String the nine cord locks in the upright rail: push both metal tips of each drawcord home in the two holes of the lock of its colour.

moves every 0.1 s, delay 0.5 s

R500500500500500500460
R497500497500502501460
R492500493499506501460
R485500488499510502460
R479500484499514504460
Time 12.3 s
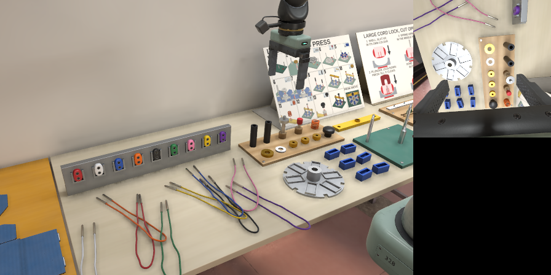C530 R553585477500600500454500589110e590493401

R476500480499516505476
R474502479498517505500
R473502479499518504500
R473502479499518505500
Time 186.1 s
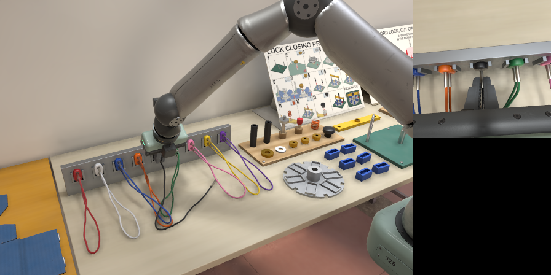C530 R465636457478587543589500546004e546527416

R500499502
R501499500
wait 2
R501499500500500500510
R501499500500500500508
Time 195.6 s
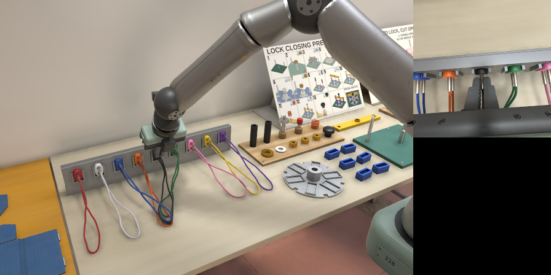C530 R465632458476587544588500547004e548525415

R501496500
R502489498
R504481493
R507472486
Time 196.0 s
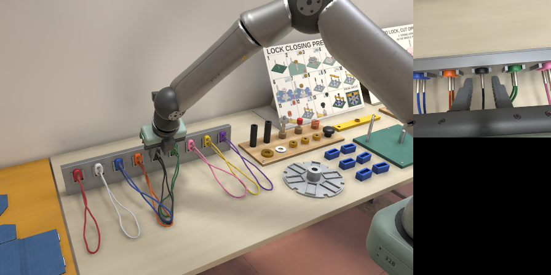C530 R465632458476587544588500547030e548525415

R510467479
R514466474
R516468470
R517470468
R516473469
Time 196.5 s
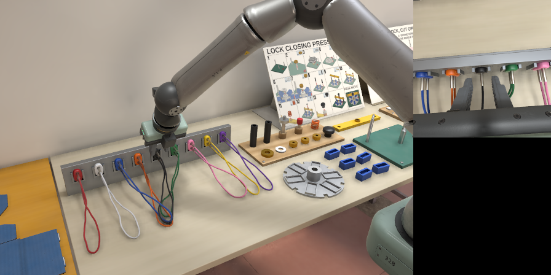C530 R466626456476587544588500547030e552519413

R514479472
R511485479
R507489485
R505493491
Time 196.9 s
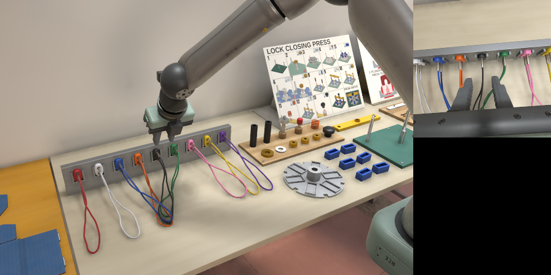C530 R472611444476586544588501547030e561507404

hold
hold
hold
hold
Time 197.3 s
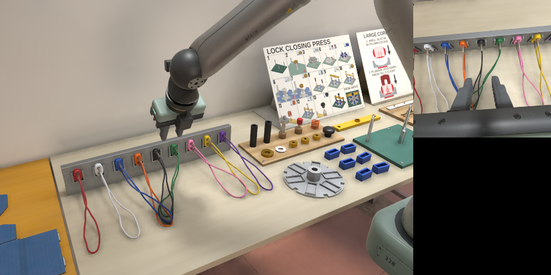C530 R478603433476587544588501547030e567501398

hold
hold
hold
hold
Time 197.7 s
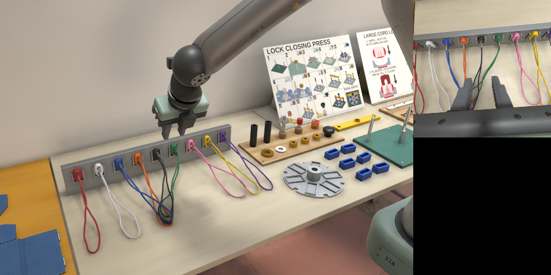C530 R479601431476587544588500547030e568500398

hold
hold
hold
hold
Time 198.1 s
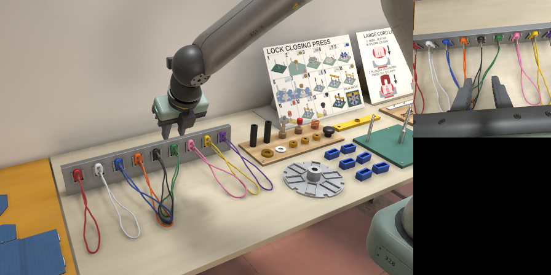C530 R479601431476587544588500547030e567500398

hold
hold
hold
hold
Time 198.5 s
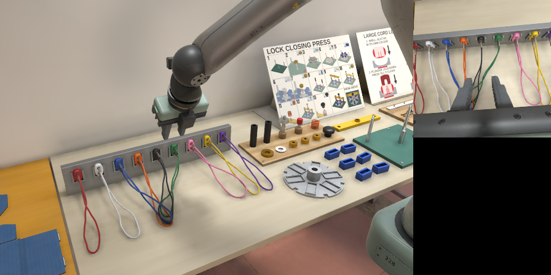C530 R479601431476587544588500547030e567500398

done
